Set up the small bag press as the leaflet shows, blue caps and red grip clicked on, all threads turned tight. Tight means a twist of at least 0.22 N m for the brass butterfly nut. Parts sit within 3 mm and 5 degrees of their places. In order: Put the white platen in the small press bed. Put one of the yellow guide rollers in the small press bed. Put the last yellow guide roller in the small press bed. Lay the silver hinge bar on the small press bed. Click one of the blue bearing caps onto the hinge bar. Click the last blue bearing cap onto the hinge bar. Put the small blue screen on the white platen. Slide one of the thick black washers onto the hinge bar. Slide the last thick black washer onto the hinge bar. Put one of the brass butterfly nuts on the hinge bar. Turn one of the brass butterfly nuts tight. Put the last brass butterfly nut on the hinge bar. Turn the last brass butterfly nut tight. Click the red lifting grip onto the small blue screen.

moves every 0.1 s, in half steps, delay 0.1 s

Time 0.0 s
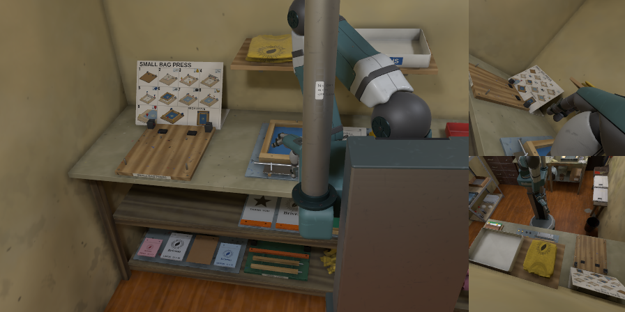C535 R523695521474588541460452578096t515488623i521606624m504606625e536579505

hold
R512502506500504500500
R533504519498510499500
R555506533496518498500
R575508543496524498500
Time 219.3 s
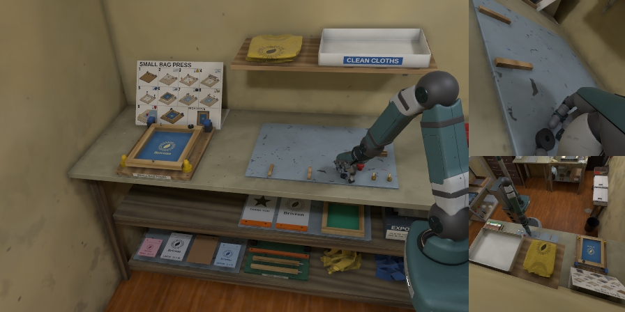C535 R582750563500600500465500594019t517523606i517571607m506543574e614627488

Rt501503500i501495500
hold
Rt500498500i501495500
Rt500497500i500496500
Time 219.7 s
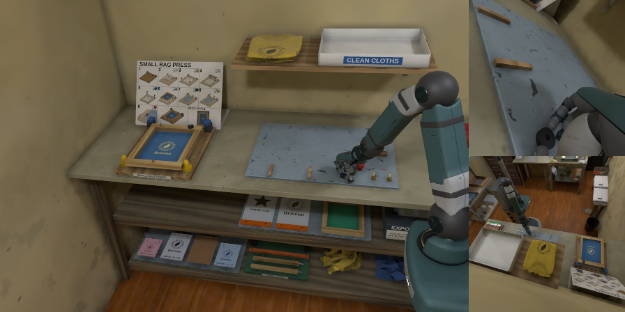C535 R582750563500600500465499594013t517527606i518567607m506543574e614627488

Ri500496500
Ri500496501
Ri500496501
Ri501496501
Ri501495500
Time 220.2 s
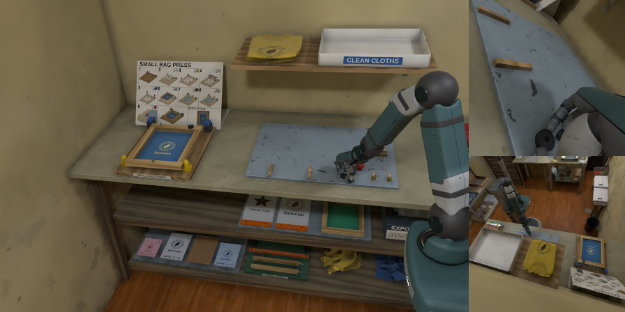C535 R581750563500600501465499594014t517524606i518563608m506543574e614627488

Rt500501500i500499500
Rt500504499i500498499m500500498
Rt500505499i500497499m500500497
Rm500500497
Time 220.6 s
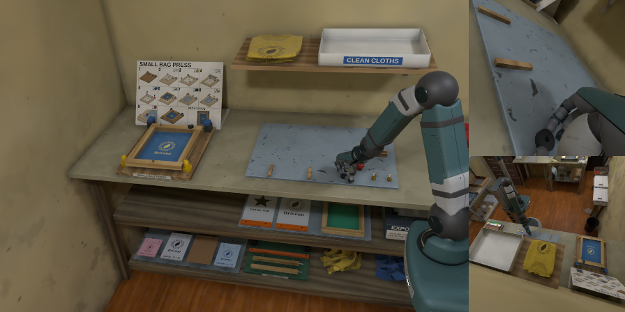C535 R582750563500600500465499594012t517526606i518563607m506543573e614627488

R502494496500500500500i501495499m500500497
R504476497502500501500m500500497
R502452501512500504500m500500497
R498432504521500507500m500500497
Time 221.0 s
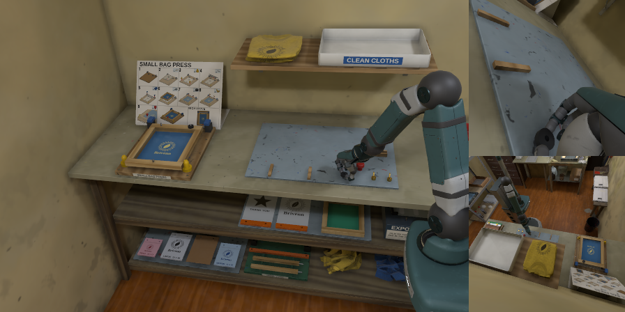C535 R582747562499600502465498594011t517527606i518562608m506543569e615626486

R489428521525500508500
R475436552522498509500m500500497
R464446578517498506500
R459454589513498505500m500500497
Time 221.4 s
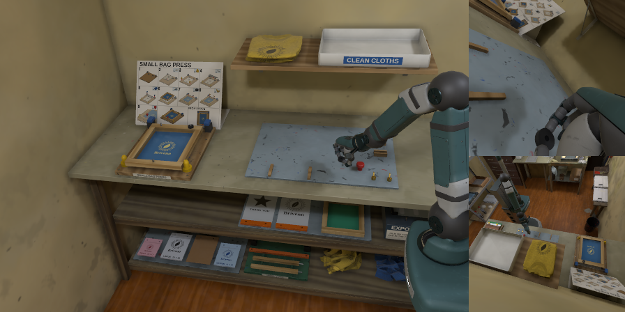C535 R578733570493598518465481592011t517527606i518562608m506544566e617623479

R457460592513498505500
R456464594512500506500
R456474594512500506500m500501499
R455484596513498505500
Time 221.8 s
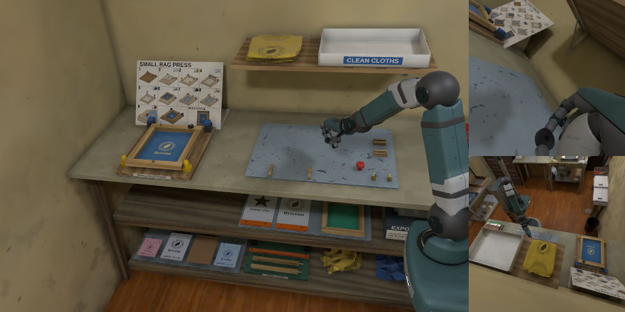C535 R569725590490596526465472589011t517527606i518562608m506544564e614626487

R454494593512498504500
R457500588511498506500
R462502577511500506500
R469502565509500505500
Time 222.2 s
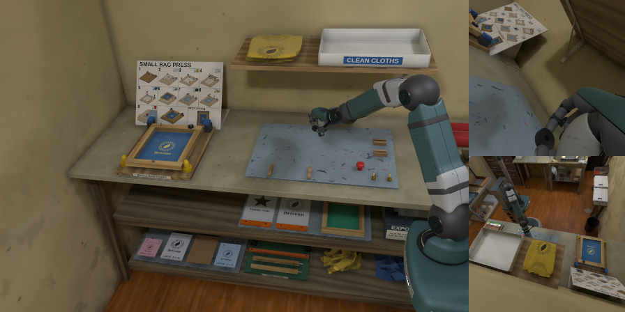C535 R560723609487593533465464587011t517527606i518562608m506544563e608634499

R475502552508500502500
R480502539508498502500
R487500525
R494500511
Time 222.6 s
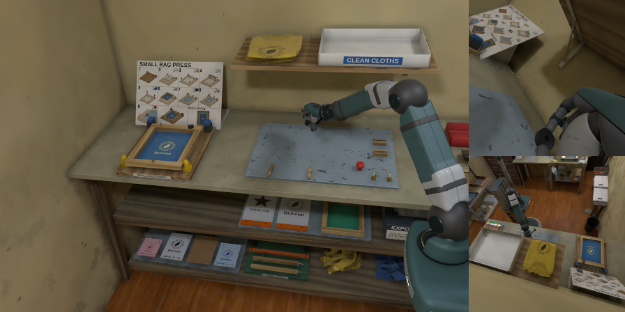C535 R555723620485591538465460585011t517527606i518562608m506544563e605640507

hold
hold
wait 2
B502500500
B506500500
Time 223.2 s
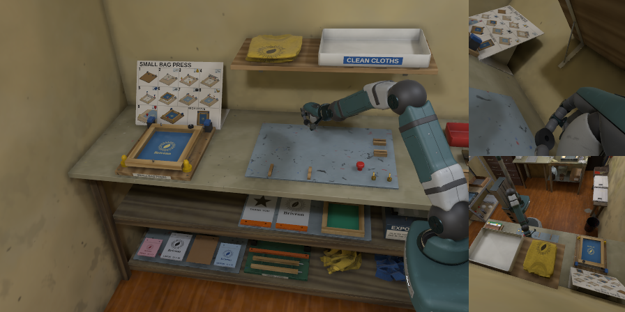C535 R555723621485591538465459584011t517527607i518562608m506544563e605641508

B514500500
B522500500
B529500500
B535500501
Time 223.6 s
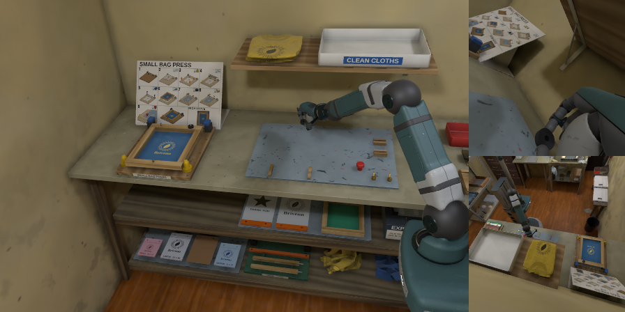C535 R550723622485591538465459584011t517527606i518562608m506544563e600641509

B542500501
B549500502
B554500502
B559500502
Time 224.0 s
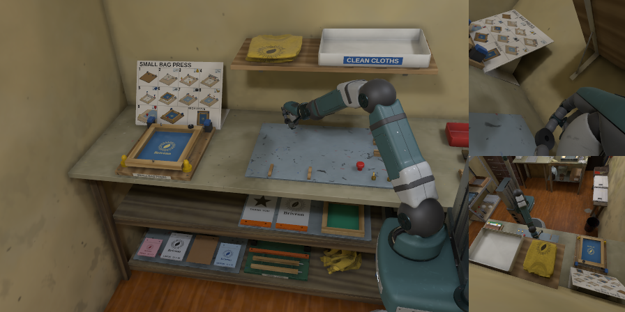C535 R533723626485591538465459584011t517527606i518562608m506544563e583641513

B563500501
B567500501
B570500501
B572500502
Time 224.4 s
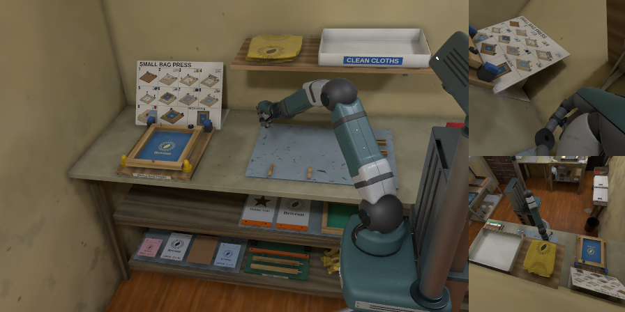C535 R507723631485591538465459584011t517527606i518562608m506544563e557641519

B574500502
B575500502
B575500502
B574500502
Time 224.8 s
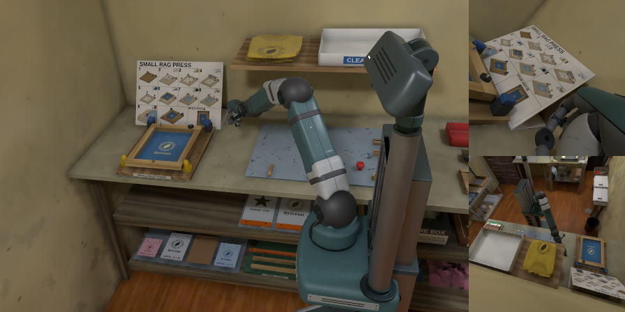C535 R476723638484591538464459584011t517527606i518562608m506544563e527641526

B572500501
B570500501
B567500501
B564500502
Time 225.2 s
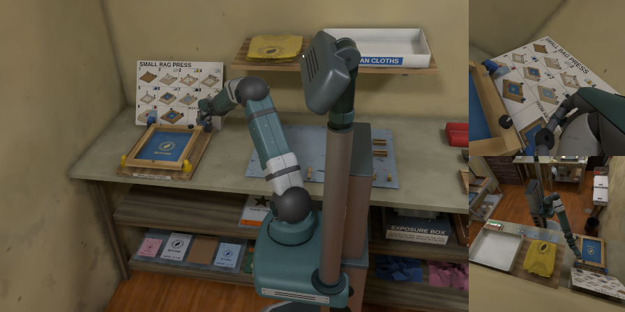C535 R446724645484591538464459584011t517527606i518562608m506544563e497641533

B559500502
B555500501
B549500501
B543500501
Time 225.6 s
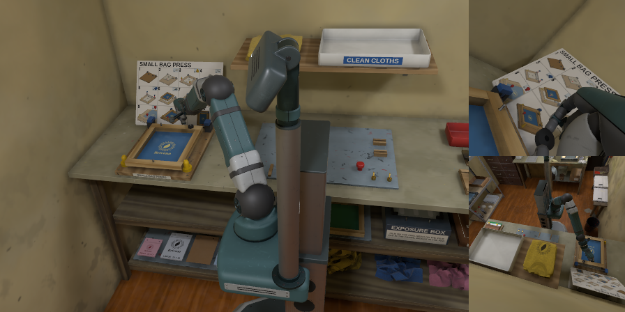C535 R420724650484591538464459584011t517527606i518562608m506544563e472641538

B536500501
B529500500
B522500500
B514500500
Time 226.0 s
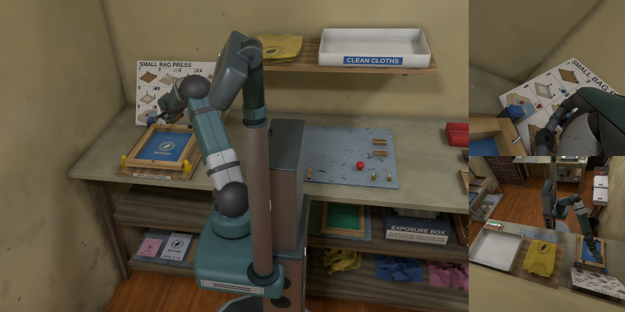C535 R404724653484591538463459584011t517527606i518562608m506544563e456641542

B507500500
hold
hold
hold
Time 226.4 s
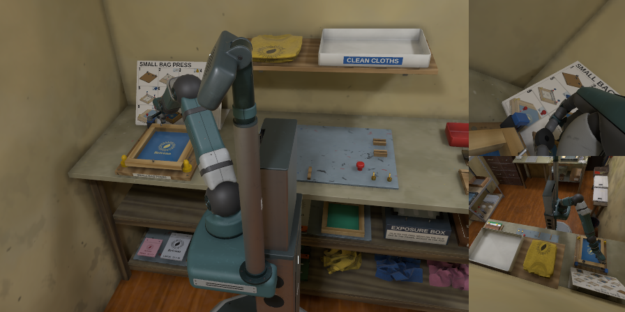C535 R400723654484591538463459584011t517527606i518562608m506544563e453641543

hold
R499504506491500495500
R495508513481500493500
R493510521474500489500
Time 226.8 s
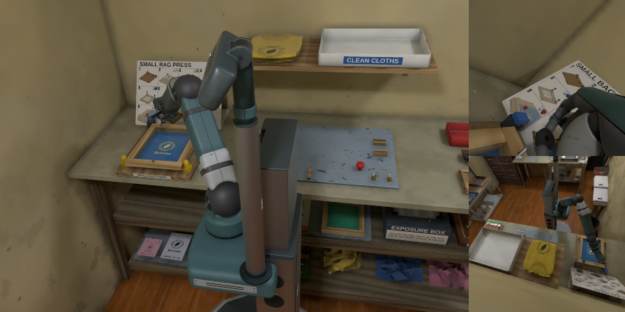C535 R401724654485592536463461584011t517527607i518562608m506544563e452642543

R493514523469500486500
R493514523469500486500
R493514521470502489500
R494520515476502490500
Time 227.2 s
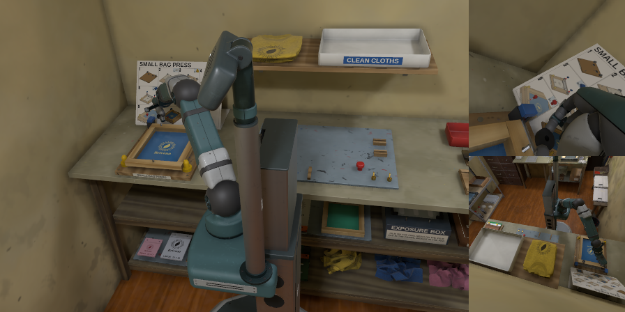C535 R399727658494599516461483590011t517527607i518562608m506544563e450649549

R496526512481500493500
R498528508489500494500
R498526504495500497500
R497516501
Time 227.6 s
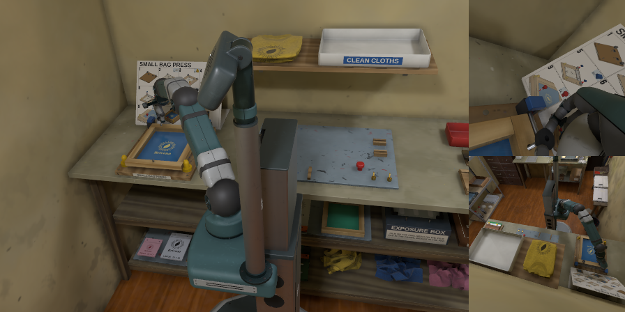C535 R399732660500600501461499592011t517527606i518562608m506544563e447658556

R498506499
hold
hold
hold
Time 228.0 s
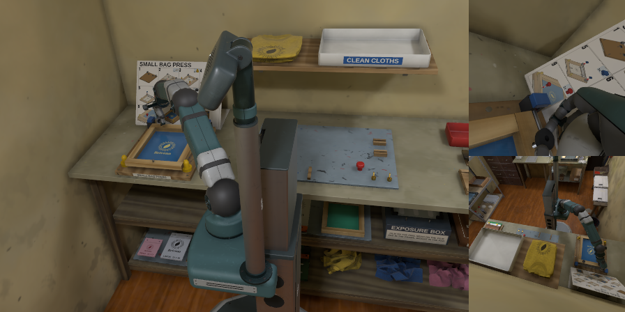C535 R399734660500600501461499592011t517527606i518562608m506544563e447659556

R500502500
R502506501498500499500
R502510501
R502512501
R500512500
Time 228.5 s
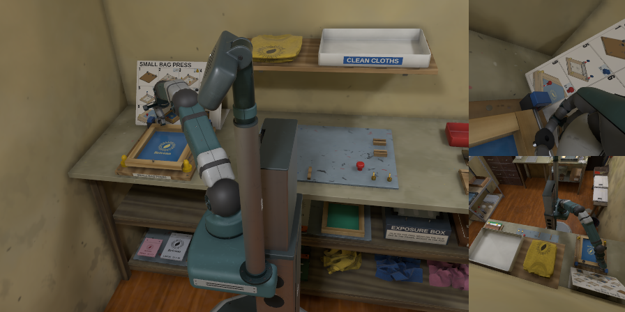C535 R399735661500600500461500592011t517527606i518562608m506544563e447660557

R500512500
R500512500
R501510498
R501508498
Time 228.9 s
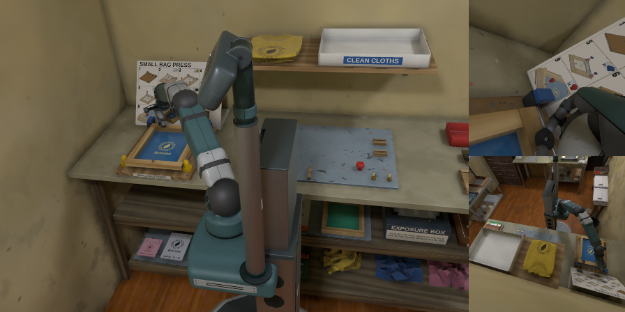C535 R399738661500600500461500592011t517527606i518562608m506544563e447660557

R500504500
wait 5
R498500499
hold
hold
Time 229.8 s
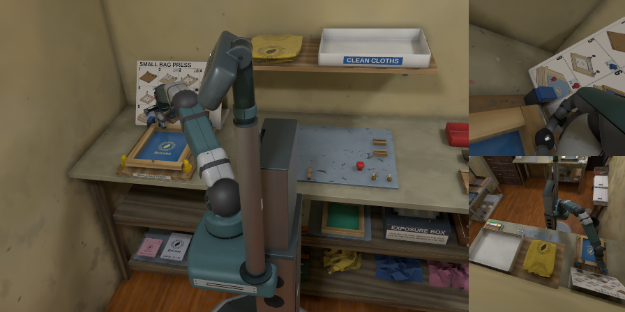C535 R399739660500600500461500592011t517527606i518562608m506544563e447661558

hold
Rt500501499i500498499
Rt501500500i500499500
Rt500498500i500502500
Rt499495500i500504500
Rt499492501i499509499m500499503
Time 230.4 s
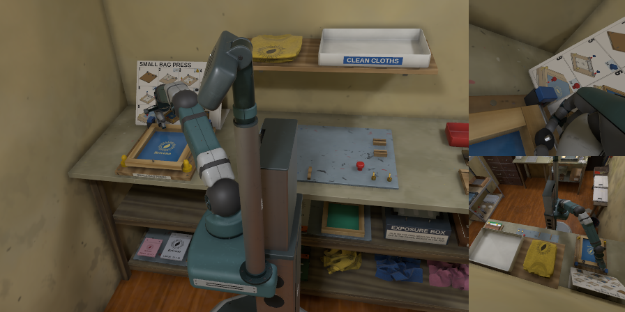C535 R399739660500600500461500592012t517527607i518563608m506544563e447661558

Rt499495500m500500506
Rt500499500i499505500m500498507
Rt500502499m500500506
R500488500502500501500m500500505
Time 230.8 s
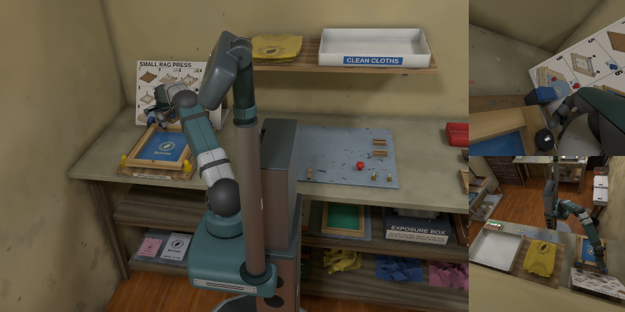C535 R399739660500600500461500592022t516520607i517572607m506544568e447661558

R501466498504500502500m500501504
R507446490510498503500
R518434473518498505500
R536442449520500506500
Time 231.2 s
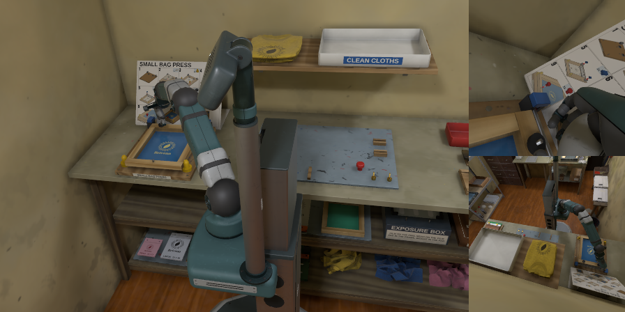C535 R399733660499600503460497592021t516522606i517572608m506544574e448656555

R552464421514500503500
R563484409512498499500
R567490406510498498500
R568490404508500497500
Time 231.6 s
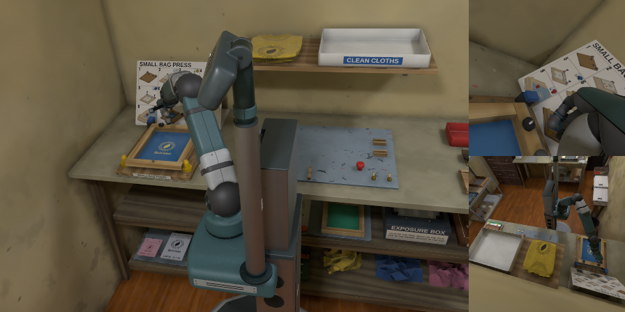C535 R409724646497599516460484590021t516522606i517572608m506544574e455638540

R566492403506500497500
R564496402506500497500
R560498401509498496500
R559500400509498496500
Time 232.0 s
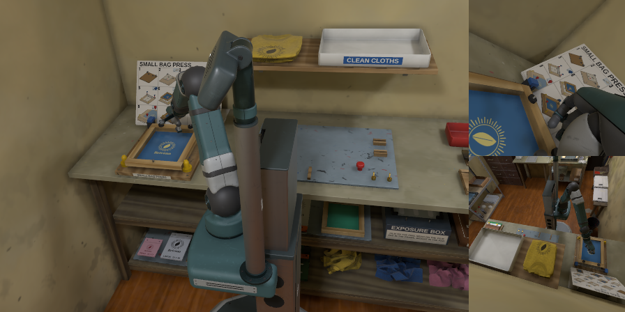C535 R422722626498597523459478589021t516522606i517572608m506544574e463626522

R558502402508500497500
R554502409506500497500
R547502418506500497500
R539502433505500496500
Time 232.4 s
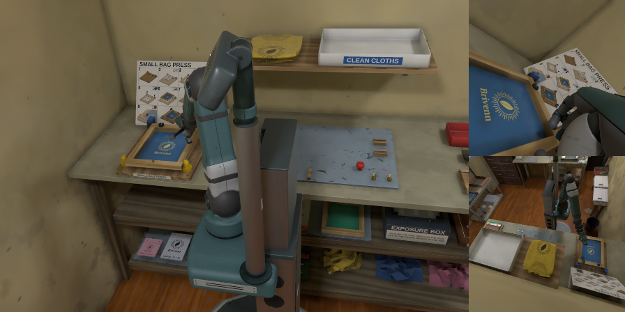C535 R434722606499595530458473587021t516522606i517572608m506544574e470620504

R533502445504500497500
R522500462
hold
R504500497
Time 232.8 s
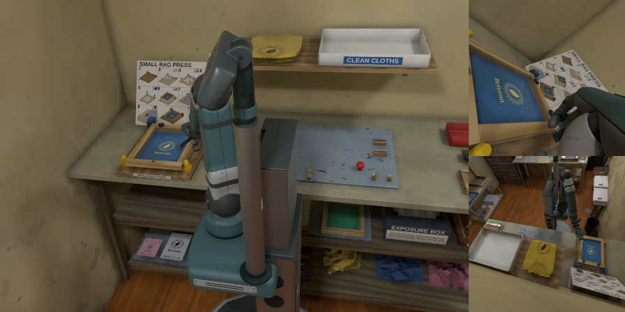C535 R440722594501594533458470586021t516522606i517572608m506544574e474619493

R501502503500500500500
hold
R500500500
B499500501
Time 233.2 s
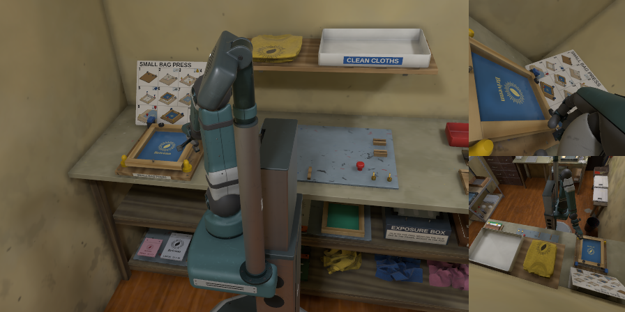C535 R441723593501594533458470586021t516522606i517572608m506544574e475619493

B494500500
B488500500
B481500500
B475500500
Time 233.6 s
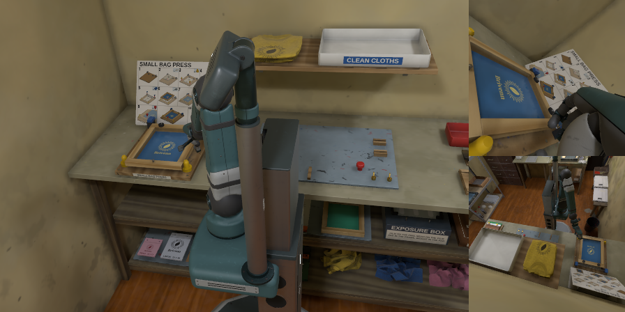C535 R443723593501594533458470586021t516522606i517572608m506544574e477619492

B469500499
B463500499
B457500499
B452500499
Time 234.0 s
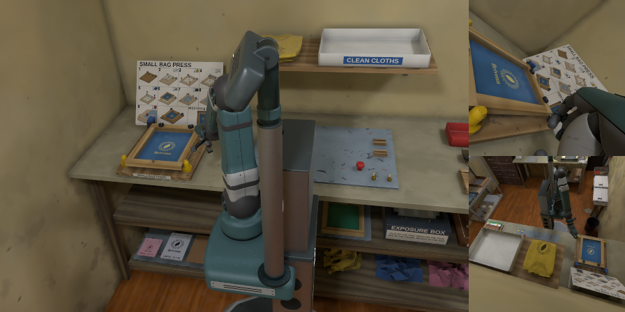C535 R455723590501594533458470586021t516522606i517572608m506544574e489619489

B447500499
B443500500
B439500500
B435500499
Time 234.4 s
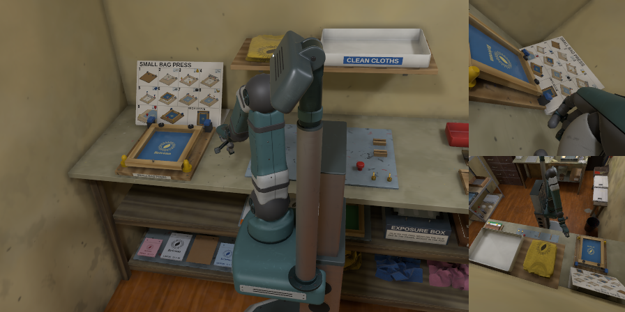C535 R477723585501594533458470586021t516522606i517572608m506544574e510619485

B431500499
B428500499
B427500499
B426500499
